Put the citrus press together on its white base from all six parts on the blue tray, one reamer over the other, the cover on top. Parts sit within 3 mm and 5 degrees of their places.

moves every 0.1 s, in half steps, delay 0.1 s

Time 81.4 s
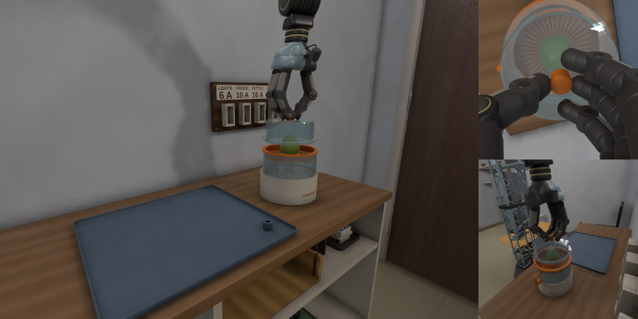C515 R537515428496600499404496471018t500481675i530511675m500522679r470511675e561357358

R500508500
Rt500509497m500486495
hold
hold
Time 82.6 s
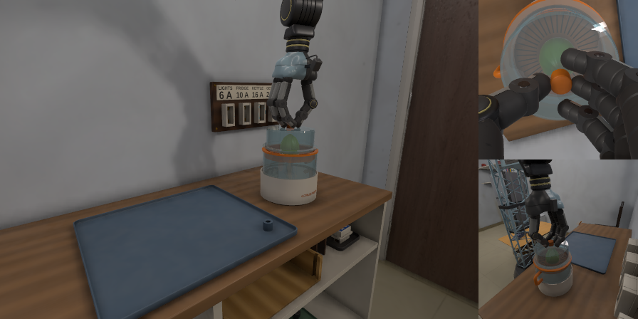C515 R538519428496600498404496471018t500481675i530511675m500522679r470511675e562361359

R500510500
hold
R499498498
hold
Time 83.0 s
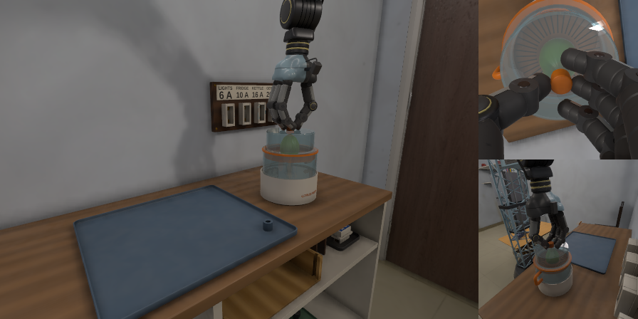C515 R538520428496600499404496471018t500481675i530511675m500522679r470511675e561362359

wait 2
R500500500
hold
Rt500507498m500487496
Rt500503499m500495498
Rt500499500m500501500
Ri500501500r500501500
Rt500499500i500502500r500502500
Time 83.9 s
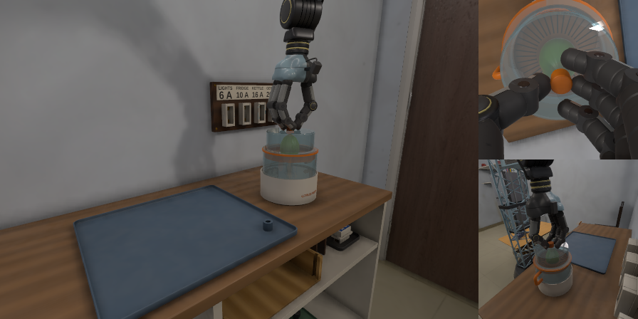C515 R538520429496600499404496471021t500480675i530512675m500524679r470512675e561362359

Rt500499500m500501500
Rt500497500i500503500m500502500r500503500
Rt500493500i500508501m500505499r500508501
Rt500492501i500510502m500503500r500510502
Rt500491501i500509502m500501500r500509502
Rt500493501i500506502m500498500r500506502
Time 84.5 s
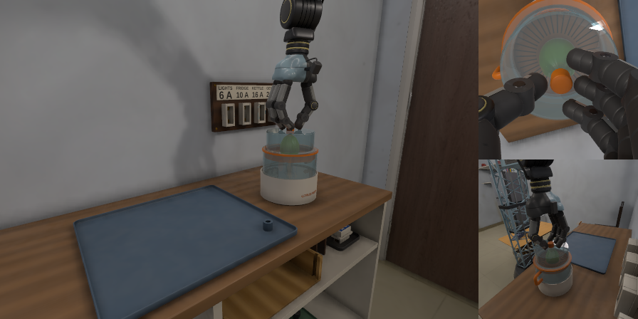C515 R538520429496600499404496471030t500475675i530520677m500528679r470520677e561361359

Rt500494501
Rm500498499
Ri500501500r500501500
Ri500501500r500501500
Rt500498501
R502496499t500494501i500505500m500504500r500505500
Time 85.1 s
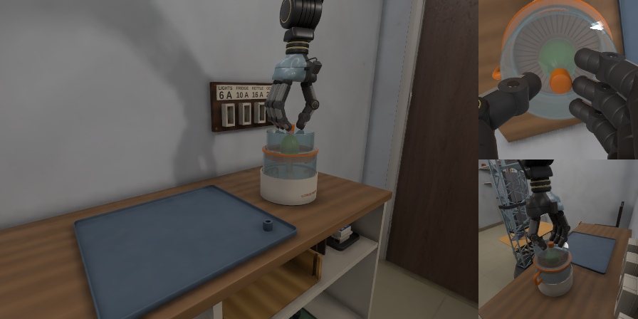C515 R538520428496600499404496471032t500470676i530525678m500525678r470525678e561361359

R502478499t500490500i500508500m500507500r500508500
R500456500t500488500i500511500m500510500r500511500
R498430501i500512500m500511500r500512500
R497418499t500491500i500512500m500512500r500512500
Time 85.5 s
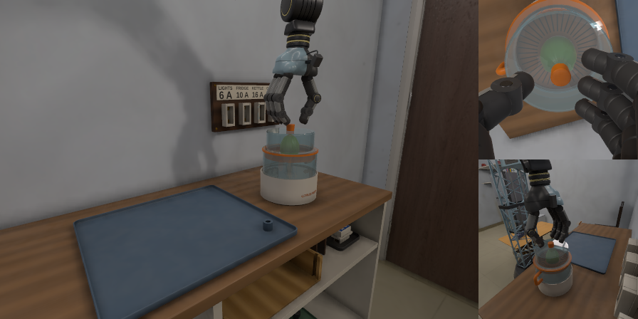C515 R538512428496600499404496471052t500459676i530535678m500535678r470535678e562355357

R499418498t500491500i500512500m500512500r500512500
R500428500t500491500i500511500m500511500r500511500
R500444500i500507500r500507500
R500462500
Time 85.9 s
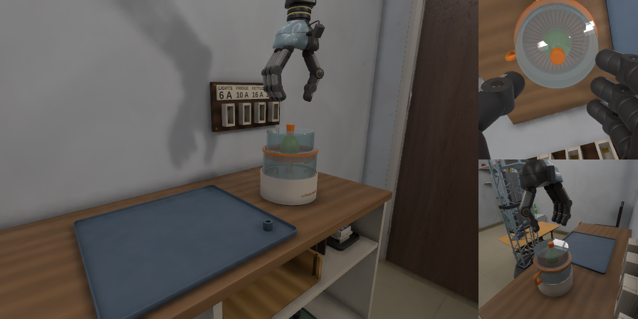C515 R538498428496600499404496472073t500451676i530548678m500547678r470548678e563344353

R500482500
hold
hold
hold
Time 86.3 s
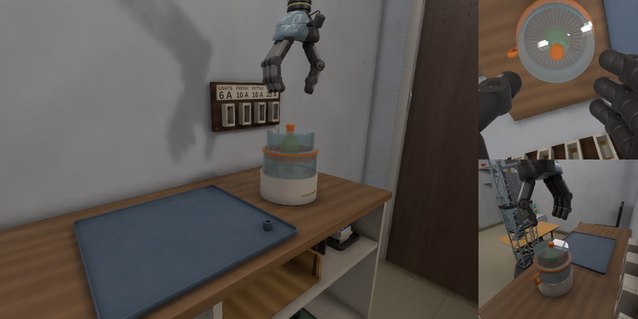C515 R538495428496600499404496472076t500449676i530548678m500549678r470549678e563343352

hold
hold
hold
hold
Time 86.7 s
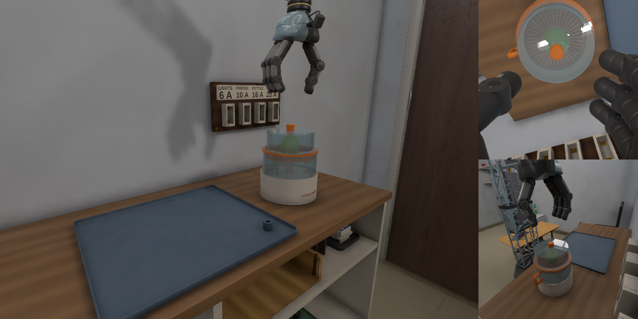C515 R538495428496600499404496472076t500449676i530548678m500549678r470549678e563343353

hold
hold
hold
hold
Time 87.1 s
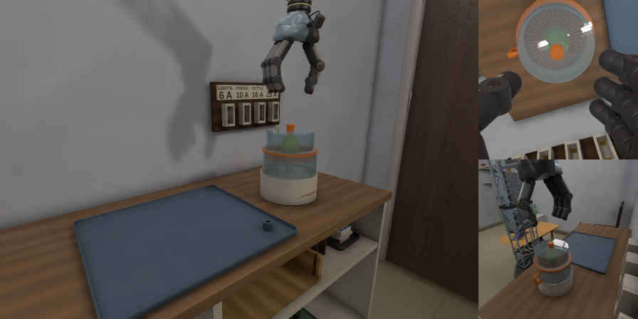C515 R538495428496600499404496472076t500449676i530548678m500549678r470549678e563343353

done
